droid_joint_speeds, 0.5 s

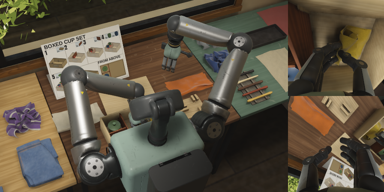R joints 142 43 -133 101 -80 34 3, 518 -321 243, 0 0 -100, -70 72 0, 22, tips 0 -21 145, 23 19 147, 0 19 146, -23 19 147. L joints 114 -3 -113 114 -53 9 -63, 361 -92 50, 1 -11 -99, 1 -99 11, 0, tips 0 14 144, 23 2 146, 0 -4 147, -23 1 145. Torso joints 613. Base. Camera -525 382 1554, 55 -30 -78, -42 -91 5

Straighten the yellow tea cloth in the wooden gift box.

[0.00, 0.00, 0.00, 0.00, 0.00, 0.00, 0.00, 0.82, 0.000, 0.000, 0.000, 0.000, 0.000, 0.000, 0.000, 0.000, 0.000, 0.000, 0.000, 0.000, -0.02, 0.01, -0.01, 0.01, 0.02, -0.05, -0.01, 1.00, 0.000, 0.000, 0.000, 0.000, 0.000, 0.000, 0.000, 0.000, 0.000, 0.000, 0.000, 0.000, 0.000, 0.000, 0.000, 0.000]
